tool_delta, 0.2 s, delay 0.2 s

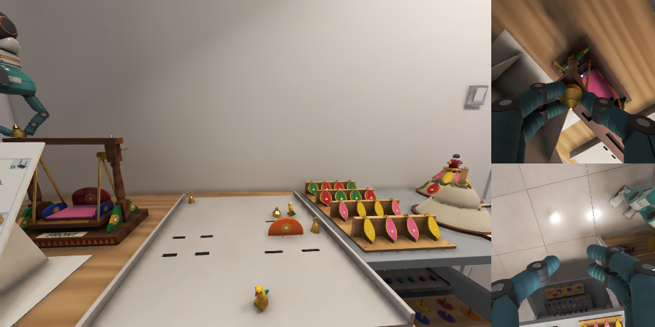R 466 -42 -207, 0 100 2, -100 0 9, 29, tips 0 -24 145, 12 23 146, -12 23 147. L -577 -2 424, 0 100 0, 62 0 79, 16, tips 0 17 144, 12 -16 146, -12 -16 146. Base. Head 46 11. Camera 285, 0 20 98, 100 0 0

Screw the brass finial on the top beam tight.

R500500500500500500501t500500500i500500500m500500500 L499499501499500611486t500483492i500515494m500513495 B500500500 E499500
